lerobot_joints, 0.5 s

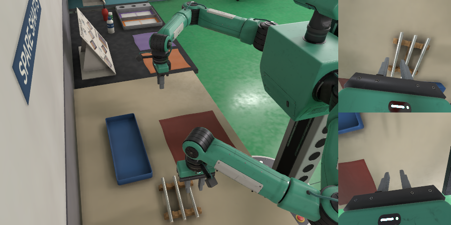R joints 96 51 -93 104 -86 91 -127, 578 -268 108, 0 0 -100, -1 -100 0, 30. L joints 73 48 -68 97 -101 101 -48, 613 283 67, 0 1 -100, 100 -8 0, 32. Torso joints 606. Base. Camera 845 779 847, -22 -73 -65, -96 28 0
{"right_j1.pos": 96.1, "right_j2.pos": 51.4, "right_j3.pos": -93.0, "right_j4.pos": 104.4, "right_j5.pos": -86.2, "right_j6.pos": 90.6, "right_j7.pos": -126.6, "right_grip.pos": 27, "left_j1.pos": 73.3, "left_j2.pos": 47.5, "left_j3.pos": -67.9, "left_j4.pos": 97.3, "left_j5.pos": -100.5, "left_j6.pos": 101.1, "left_j7.pos": -47.9, "left_grip.pos": 30, "t1.pos": 606.0, "forward.pos": 0.0, "left.pos": 0.0, "turn_left.pos": 0.0}

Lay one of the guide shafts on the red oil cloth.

{"right_j1.pos": 96.1, "right_j2.pos": 51.3, "right_j3.pos": -93.0, "right_j4.pos": 104.3, "right_j5.pos": -86.1, "right_j6.pos": 90.6, "right_j7.pos": -126.6, "right_grip.pos": 27, "left_j1.pos": 71.6, "left_j2.pos": 46.8, "left_j3.pos": -68.9, "left_j4.pos": 96.2, "left_j5.pos": -102.1, "left_j6.pos": 98.9, "left_j7.pos": -48.8, "left_grip.pos": 30, "t1.pos": 605.9, "forward.pos": 0.0, "left.pos": 0.0, "turn_left.pos": 0.0}
